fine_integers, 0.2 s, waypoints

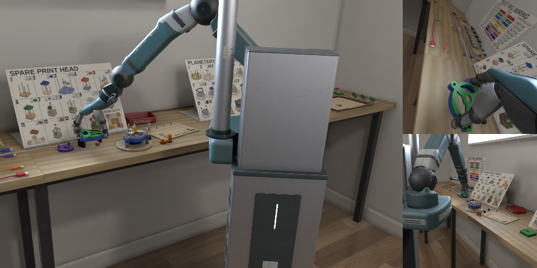R 131 616 79, 0 -1 -100, 13 99 -1, 79, tips 16 -1 125, 24 93 125, 7 93 125. Base. Camera -1191 221 558, 94 1 -33, 2 -100 4
13082,61609,7925,2124,31330,-209,7881,1569,-117,12466,2409,9255,12538,653,9274,12545,0,0,0

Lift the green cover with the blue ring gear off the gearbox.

9970,65177,5401,1303,31370,-19,6422,1558,683,12541,2376,8893,12567,650,8808,12540,11,0,-3
